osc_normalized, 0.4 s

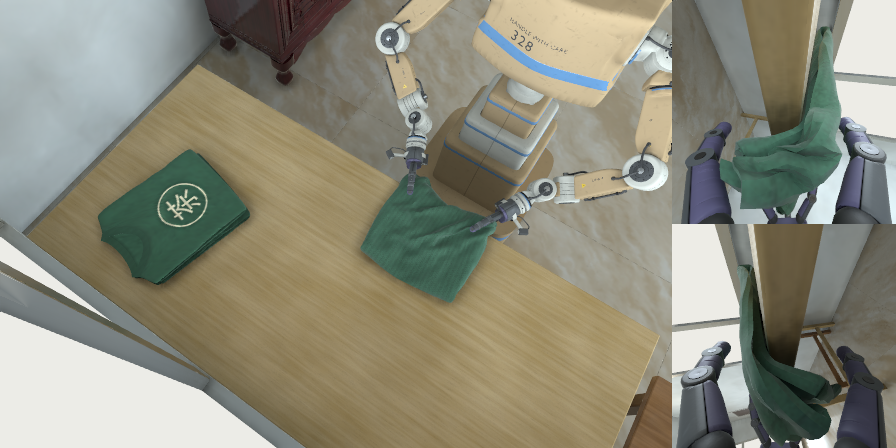R 582 -103 763, 87 44 -22, -24 1 -97, 126, tips 0 -71 146, 0 71 147. L 581 102 763, 88 -43 -22, 25 1 97, 126, tips 0 72 146, 0 -71 147. Base. Camera 1262 91 2117, -33 -22 -92, -57 82 1

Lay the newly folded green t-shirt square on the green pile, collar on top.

[0.023, 0.000, 0.057, 0.000, 0.000, 0.000, -0.74, 0.000, 0.037, 0.006, 0.000, -0.046, 0.009, 0.023, -0.001, 0.059, 0.000, 0.000, 0.000, -0.74, 0.000, -0.037, 0.006, 0.000, 0.042, 0.009, 0.000, 0.000, 0.000]
